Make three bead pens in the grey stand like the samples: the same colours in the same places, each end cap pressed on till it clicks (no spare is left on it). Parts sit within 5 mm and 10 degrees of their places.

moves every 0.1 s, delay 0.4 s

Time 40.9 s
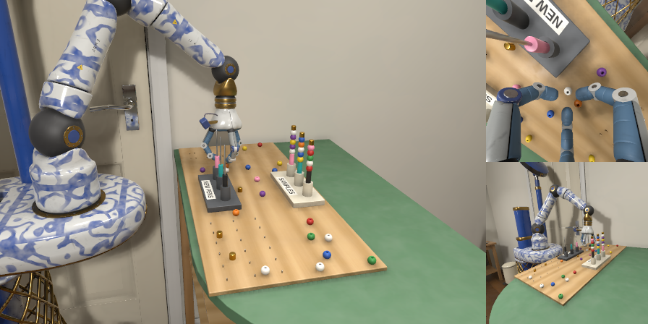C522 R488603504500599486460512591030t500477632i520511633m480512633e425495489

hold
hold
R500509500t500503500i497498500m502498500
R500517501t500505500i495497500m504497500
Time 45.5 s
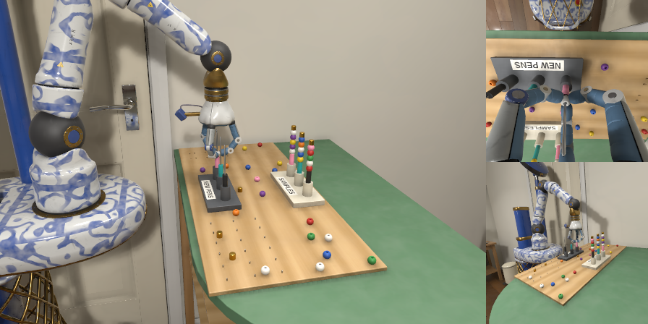C522 R483591486500600500529500596009t500485633i510506632m489506632e416485471

R500498500t500497500i503502500m497502500
R500491499t500493500i508505500m493504500
R500480499t500495500
R500467500m495503500
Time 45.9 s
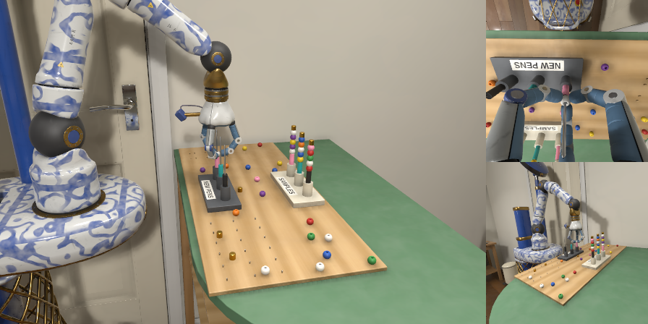C522 R483592486500600500529500596013t500483633i511506633m487507632e416486471

R502458502t500499500
R511462508
R522474516
R532495524500499500500
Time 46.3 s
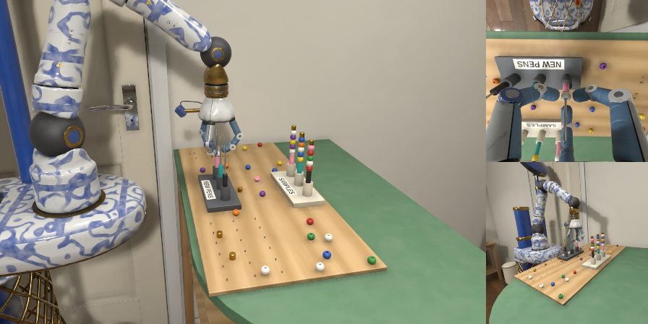C522 R483588486500600500529500596025t500478633i517510633m482510632e415485469

R537513527500498500500
R539523528500498500500e535523543
R539527527e535526539
R538529527500498499500e535529532
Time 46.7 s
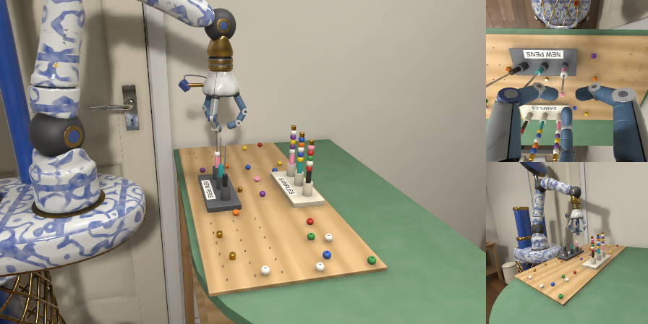C522 R489572490500600500529500596029t500477633i519511633m480511633e416486471

R537531526e534531526
R536532526501498499500e534533522
R535533525e533534519
R533533523501498499500
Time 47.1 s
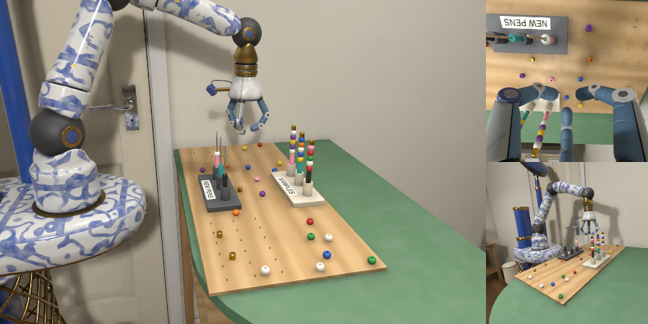C522 R505582502499600499527501596029t500477633i519512633m480511633e431496487

R529532521
R521527516
R513520509
R506510504
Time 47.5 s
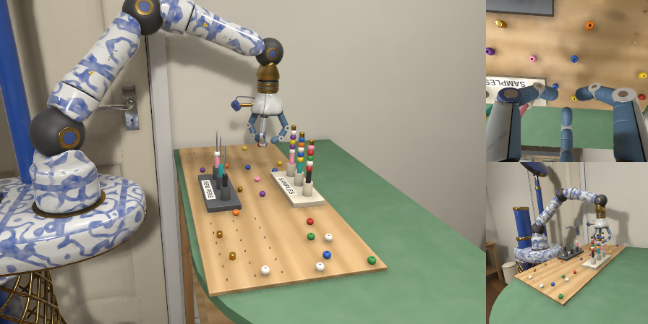C522 R520595512499600500524501597029t500477633i519512633m480511633e446511496

R502503502500499499500
hold
hold
R501509499t500504500i497498500m503499500
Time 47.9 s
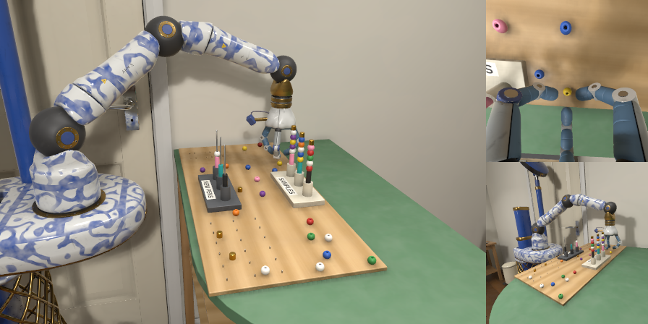C522 R527604518499600500523500597029t500477633i519512633m480511633e452519498

R501517499t500506500i495497500m504498500
R501518499t500506500m504498500
R501511499t500504500i495497500m504498500
R500506499t500504500i495497500m504498500
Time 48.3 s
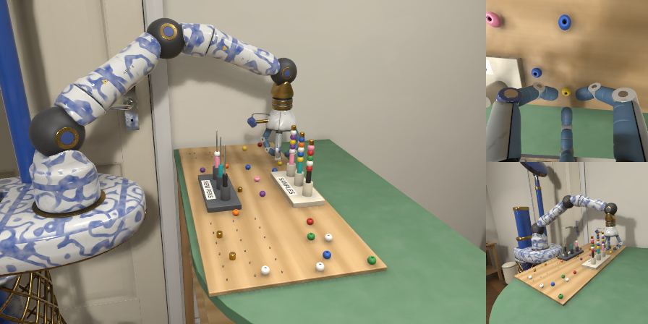C522 R528605518500600500523500597029t500477633i519512633m480511633e452519498

R500502500i495497500m504498500
Rt500504500i495497500m504497500
R500500499t500504500i495497500m504497500
R499495498t500500499i499499499m500500499
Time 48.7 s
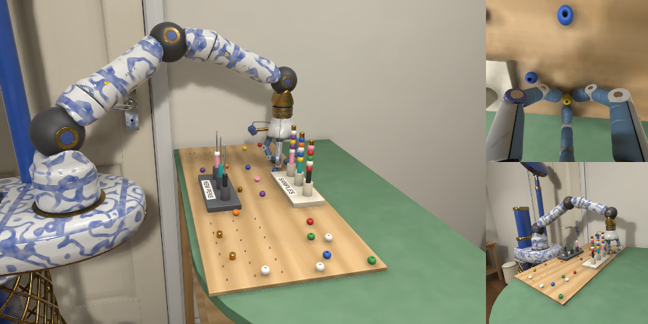C522 R528611518500600500523500597018t500483633i514508633m484509633e454522499

R497488495t500502498i497498497m503499497
R489478487500501500500t500503497i495496495m505498496
R480471478i495497496
R473467470500501500500i496497497m504498498e472464487
